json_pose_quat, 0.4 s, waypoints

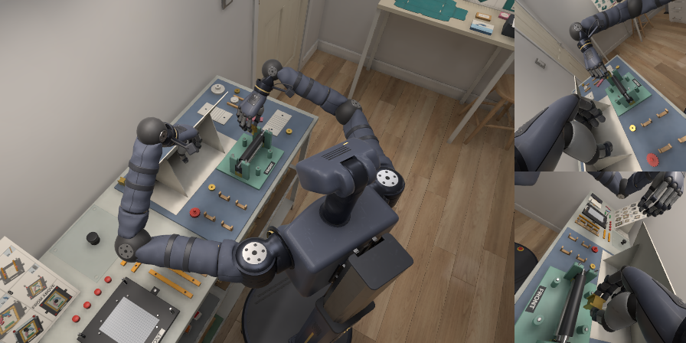R 558 -65 194, 0 2 -100, -27 96 2, 17, tips 15 32 124, 21 63 126, 4 64 125, -13 58 121, -28 60 109. L 460 220 321, 0 0 -100, -50 87 0, 34, tips 15 -23 125, 21 -72 126, 4 -71 125, -12 -72 122, -28 -74 110. Base. Camera -204 425 1194, 47 -33 -82, -52 -85 4
{"right": {"position": [0.558, -0.065, 0.194], "rotation": [0.001, -0.137, 0.991, 0.009], "gripper": 0.017, "thumb": [0.015, 0.032, 0.124], "index": [0.021, 0.063, 0.126], "middle": [0.004, 0.064, 0.125], "ring": [-0.013, 0.058, 0.121], "little": [-0.028, 0.060, 0.109]}, "left": {"position": [0.460, 0.220, 0.321], "rotation": [0.002, 0.258, -0.966, -0.001], "gripper": 0.034, "thumb": [0.015, -0.023, 0.125], "index": [0.021, -0.072, 0.126], "middle": [0.004, -0.071, 0.125], "ring": [-0.012, -0.072, 0.122], "little": [-0.028, -0.074, 0.110]}, "base": [0.000, 0.000, 0.000]}

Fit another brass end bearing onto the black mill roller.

{"right": {"position": [0.583, -0.128, 0.166], "rotation": [-0.001, -0.249, 0.969, 0.009], "gripper": 0.002, "thumb": [0.017, 0.042, 0.121], "index": [0.020, 0.056, 0.124], "middle": [0.004, 0.062, 0.124], "little": [-0.027, 0.060, 0.109]}, "left": {"ring": [-0.012, -0.073, 0.122]}}
